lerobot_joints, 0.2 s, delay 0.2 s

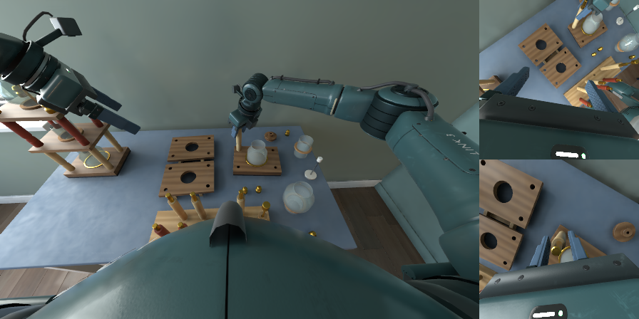R joints 85 18 -94 74 82 -64 17, 587 -24 128, 26 22 -94, 66 -75 0, 35. L joints 79 71 -54 119 100 -84 -1, 429 246 320, 32 -38 -87, -76 -65 0, 110. Torso joints 330. Base. Head -3 50. Camera 106 -4 534, 64 -3 -77, -5 -100 0
{"right_j1.pos": 85.3, "right_j2.pos": 18.1, "right_j3.pos": -94.1, "right_j4.pos": 73.7, "right_j5.pos": 81.5, "right_j6.pos": -64.2, "right_j7.pos": 16.6, "right_grip.pos": 32, "left_j1.pos": 79.0, "left_j2.pos": 71.0, "left_j3.pos": -54.0, "left_j4.pos": 118.5, "left_j5.pos": 100.2, "left_j6.pos": -84.1, "left_j7.pos": -1.2, "left_grip.pos": 100, "t1.pos": 330.2, "forward.pos": 0.0, "left.pos": 0.0, "turn_left.pos": 0.0, "pan.pos": -2.9, "tilt.pos": 50.0}

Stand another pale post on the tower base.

{"right_j1.pos": 87.6, "right_j2.pos": 18.3, "right_j3.pos": -94.2, "right_j4.pos": 74.4, "right_j5.pos": 83.4, "right_j6.pos": -65.4, "right_j7.pos": 16.7, "right_grip.pos": 37, "left_j1.pos": 79.2, "left_j2.pos": 70.9, "left_j3.pos": -53.9, "left_j4.pos": 118.4, "left_j5.pos": 100.4, "left_j6.pos": -84.4, "left_j7.pos": -1.1, "left_grip.pos": 100, "t1.pos": 328.3, "forward.pos": -0.2, "left.pos": -0.3, "turn_left.pos": 0.0, "pan.pos": -2.9, "tilt.pos": 50.0}
